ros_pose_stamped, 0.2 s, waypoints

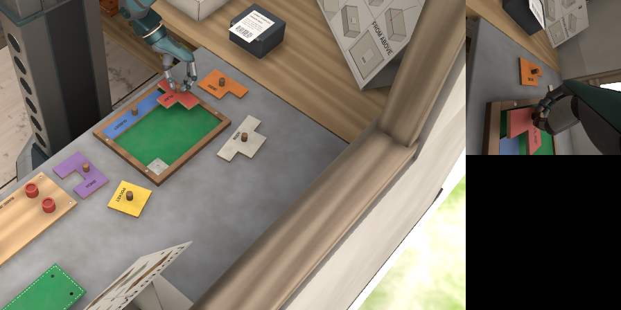R 383 69 60, 31 -31 -90, 72 69 1, 9, tips 15 35 124, 24 59 125, 7 60 125. Base. Camera 1254 -688 1311, -39 45 -80, 69 72 7
pose: {position: {x: 0.3831, y: 0.0689, z: 0.0597}, orientation: {x: 0.384, y: 0.895, z: -0.085, w: 0.210}}
gripper: {position: 0.0091}
thumb: {thumb_x: 0.0148, thumb_y: 0.0354, thumb_z: 0.1238}
index: {index_x: 0.0236, index_y: 0.0588, index_z: 0.1255}
middle: {middle_x: 0.0067, middle_y: 0.0600, middle_z: 0.1248}
base: {forward: 0.0000, left: 0.0000, turn_left: 0.000}

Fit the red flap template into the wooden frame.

pose: {position: {x: 0.3837, y: 0.0709, z: 0.0521}, orientation: {x: 0.367, y: 0.900, z: -0.092, w: 0.218}}
gripper: {position: 0.0000}
thumb: {thumb_x: 0.0160, thumb_y: 0.0431, thumb_z: 0.1218}
index: {index_x: 0.0227, index_y: 0.0542, index_z: 0.1241}
middle: {middle_x: 0.0065, middle_y: 0.0564, middle_z: 0.1233}
base: {forward: 0.0001, left: 0.0000, turn_left: 0.000}
